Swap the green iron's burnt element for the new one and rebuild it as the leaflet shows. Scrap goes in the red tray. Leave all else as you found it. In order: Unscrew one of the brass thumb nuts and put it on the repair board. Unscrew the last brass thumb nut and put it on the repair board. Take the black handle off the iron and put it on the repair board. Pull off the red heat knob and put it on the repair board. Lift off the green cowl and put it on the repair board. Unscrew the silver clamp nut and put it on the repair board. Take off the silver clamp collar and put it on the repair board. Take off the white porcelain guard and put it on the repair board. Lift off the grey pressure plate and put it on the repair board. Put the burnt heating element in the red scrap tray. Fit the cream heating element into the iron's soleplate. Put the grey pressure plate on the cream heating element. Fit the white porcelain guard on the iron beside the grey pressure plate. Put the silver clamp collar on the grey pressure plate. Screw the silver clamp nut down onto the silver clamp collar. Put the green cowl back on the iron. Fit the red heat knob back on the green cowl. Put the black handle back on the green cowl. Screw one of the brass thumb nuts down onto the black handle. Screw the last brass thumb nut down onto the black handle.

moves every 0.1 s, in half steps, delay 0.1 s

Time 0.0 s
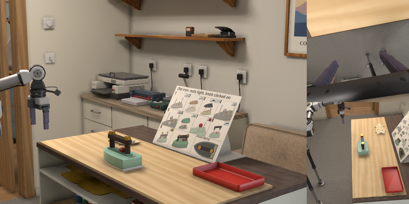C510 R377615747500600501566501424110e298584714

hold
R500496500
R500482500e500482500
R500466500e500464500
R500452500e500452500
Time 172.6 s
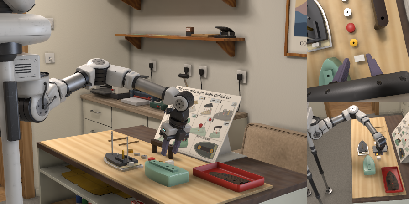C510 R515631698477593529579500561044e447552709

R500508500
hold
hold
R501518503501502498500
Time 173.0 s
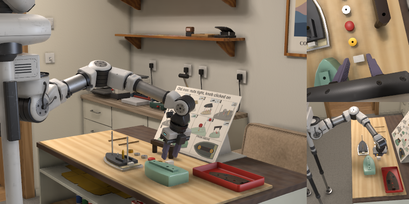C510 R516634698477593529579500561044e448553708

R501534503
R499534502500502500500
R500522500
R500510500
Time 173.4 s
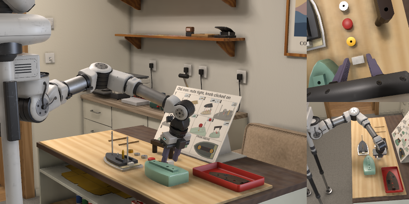C510 R516639698478593530580500560044e449556709

R500504500
hold
R500500500500500500478
hold
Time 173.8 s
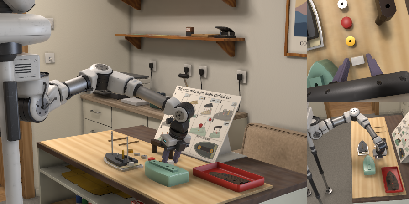C510 R516640698478593530580500560044e449557709

hold
hold
hold
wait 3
R500480500
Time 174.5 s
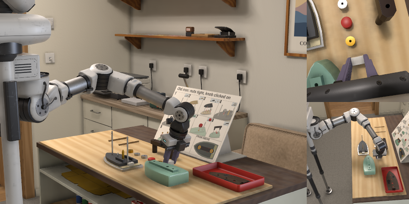C510 R516640698478593530580500560031e449557709

R498458499
R491428499
R481410497
R461402493
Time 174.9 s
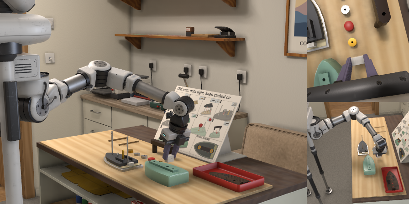C510 R515632698478593530580500560031e447552709

R443406491
R426416489
R416428485
R406442483e419476521
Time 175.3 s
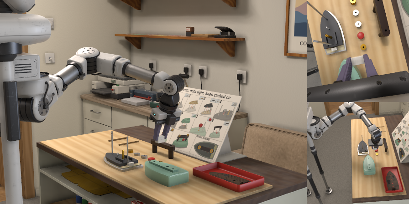C510 R504613696479593530580499560031e436539711

R401458482499498502500e416502528
R403494486e426510525
R415528487e439512520
R449558490
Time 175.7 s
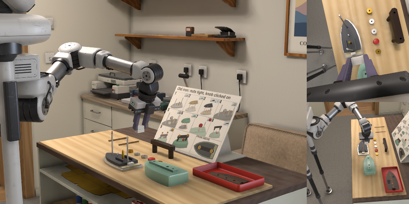C510 R484605693478593530580499560031e419536715

R481572497
R498574499
R500568500
R501556498
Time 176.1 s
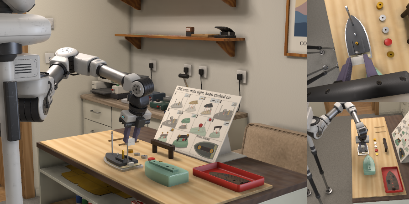C510 R478618692477593530580500561031e416542718

R500544500
R500532500
R500522500
hold
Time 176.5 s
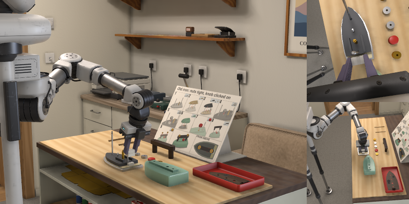C510 R478628692477593530580500561031e418547719

hold
R500500500
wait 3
R500502500501500503500
R503504499504500508500
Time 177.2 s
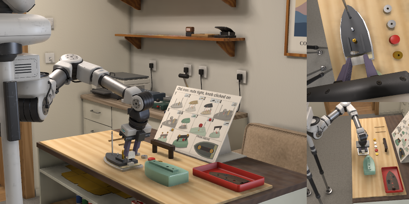C510 R478629692478593530580500560031e419548719

R504506501505498511500
R506508502507498512500
R504508501507500512500
R504508501505500511500
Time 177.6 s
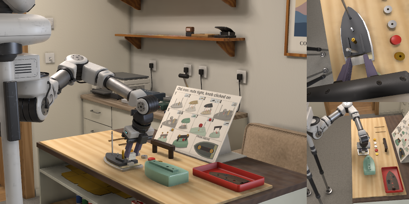C510 R479631692470590533579504561031e424548718

R503510499505500511500
R502510501505500511500
R500510500503500509500
R500510500
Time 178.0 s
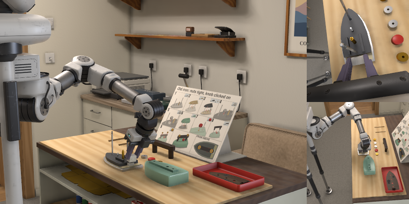C510 R479633692464586536579508561031e430550716

R498508499
R496504499
R492502502498500496500
R493502503494500487500
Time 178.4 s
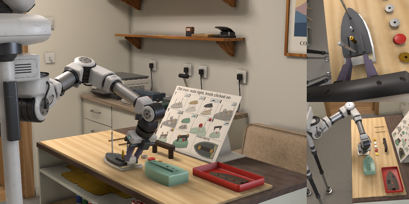C510 R479634692463585536578508561031e432551716

R493502503492500480500
R494502501491500477500
R497504501492500483500
R500508500494500491500
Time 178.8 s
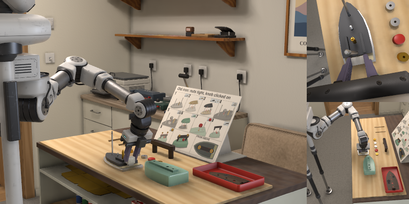C510 R478635692475592531579500561031e423550719

R502510501
R502510501
R503510499
hold
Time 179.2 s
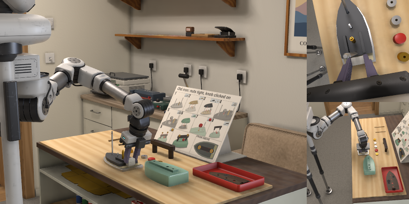C510 R478637692477593529579500561031e420551720

R500502500
hold
hold
R500500500500500500514
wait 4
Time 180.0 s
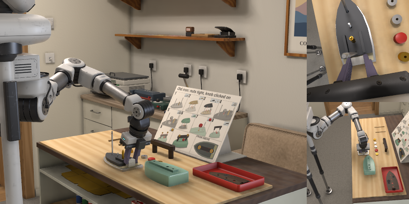C510 R478637692477593529579500561031e420552720

hold
R500494500
R500472500
R500446500
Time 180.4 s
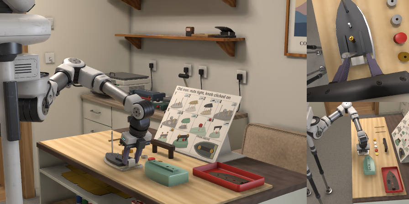C510 R478637692477593529579500561045e420552720

R500422500
R500410500
R500404500
R501408510500500500496
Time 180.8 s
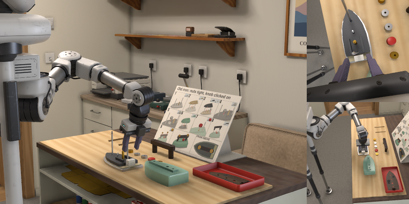C510 R478622692478593529579500561045e417543718

R504422541497500498500e458476498
R506448574492498494492
R509484599490498493500
R509516609490500493492
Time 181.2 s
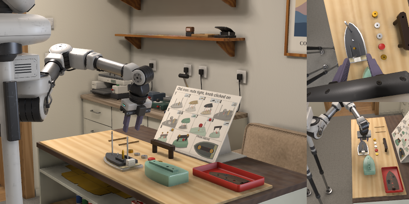C510 R479606700479594527579500561042e409538718

R509540609493500493500
R511554603493500493500
R509568595493500493500
R507576584491502492500
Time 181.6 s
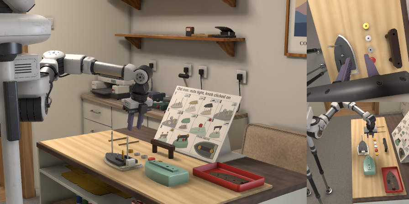C510 R480612722484597520579500561034e402546721

R506580567493502493500
R505578547494500494500
R504570527496500495500
R502556516496500495500
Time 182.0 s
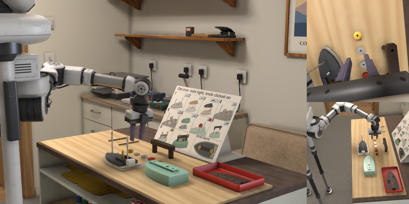C510 R481628736488598515579500561034e400557723

R502536508
R501522503
R501510498
hold
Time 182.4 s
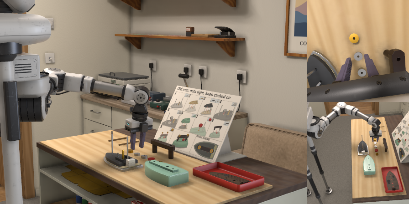C510 R482637738490599513579500561034e400562724

hold
R499516502
R501532503
R501534503
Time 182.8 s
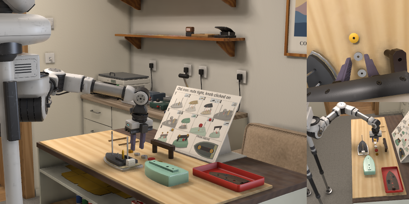C510 R482638738491599513579500561034e400562724

R500522500
R500510500
hold
hold
